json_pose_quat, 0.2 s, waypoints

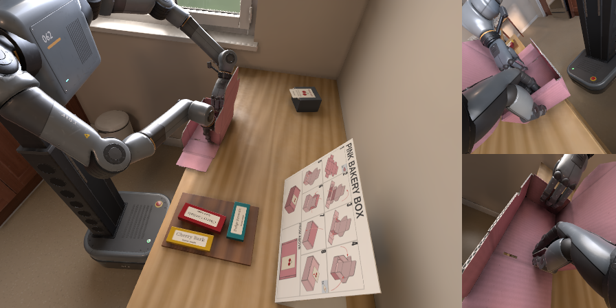R 488 109 867, -8 -7 -99, 43 90 -10, 0, tips 15 36 123, 24 51 123, 6 50 123, -13 50 121. L 506 298 893, 1 3 -100, 23 97 3, 14, tips 16 -31 123, 25 -61 123, 6 -62 122, -14 -63 119. Base. Camera 587 -649 1605, 0 67 -74, 100 4 3
{"right": {"position": [0.488, 0.109, 0.867], "rotation": [0.033, -0.220, -0.974, 0.043], "gripper": 0.000, "thumb": [0.015, 0.036, 0.123], "index": [0.024, 0.051, 0.123], "middle": [0.006, 0.050, 0.123], "ring": [-0.013, 0.050, 0.121]}, "left": {"position": [0.506, 0.298, 0.893], "rotation": [0.002, 0.115, 0.993, 0.015], "gripper": 0.014, "thumb": [0.016, -0.031, 0.123], "index": [0.025, -0.061, 0.123], "middle": [0.006, -0.062, 0.122], "ring": [-0.014, -0.063, 0.119]}, "base": [0.000, 0.000, 0.000]}

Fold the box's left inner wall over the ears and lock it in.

{"right": {"position": [0.487, 0.102, 0.847], "rotation": [0.050, -0.222, -0.972, 0.054], "thumb": [0.018, 0.051, 0.119], "index": [0.024, 0.048, 0.122], "middle": [0.006, 0.047, 0.123]}, "left": {"position": [0.509, 0.297, 0.893], "rotation": [0.001, 0.115, 0.993, 0.014], "gripper": 0.043, "thumb": [0.017, -0.013, 0.123], "index": [0.027, -0.078, 0.125], "middle": [0.006, -0.077, 0.124], "ring": [-0.015, -0.075, 0.121]}}
